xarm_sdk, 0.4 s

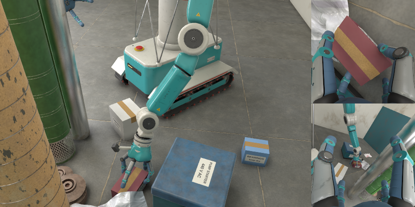R 422 -121 460, -3 100 -7, 97 1 -24, 126, tips 0 -73 123, 72 0 123, 0 72 123, -72 0 123. L 519 419 48, 37 15 -92, 41 -91 2, 73, tips 0 45 123, 76 0 122, 0 -41 123, -76 0 122. Camera 824 950 840, -47 -63 -61, -80 60 0
right.set_servo_cartesian([422.4, -121.2, 460.2, -106.2, -75.5, 17.3])
right.set_gripper_position(850)
right.move_thumb(0.0, -72.5, 123.2)
right.move_index(72.4, 0.0, 123.3)
right.move_middle(0.0, 72.4, 123.3)
right.move_ring(-72.4, 0.0, 123.3)
left.set_servo_cartesian([518.9, 419.2, 47.7, 178.9, -23.8, 24.8])
left.set_gripper_position(494)
left.move_thumb(0.0, 45.4, 123.1)
left.move_index(76.1, 0.0, 122.0)
left.move_middle(0.0, -41.3, 123.0)
left.move_ring(-76.4, 0.0, 121.8)

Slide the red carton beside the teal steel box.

right.set_servo_cartesian([422.2, -121.2, 460.3, -106.3, -75.6, 17.4])
left.set_servo_cartesian([469.0, 391.3, 48.1, 178.6, -23.9, 23.4])
left.set_gripper_position(395)
left.move_thumb(0.0, 29.7, 120.3)
left.move_index(76.2, 0.0, 121.7)
left.move_middle(0.0, -19.5, 117.9)
left.move_ring(-76.0, 0.0, 122.0)
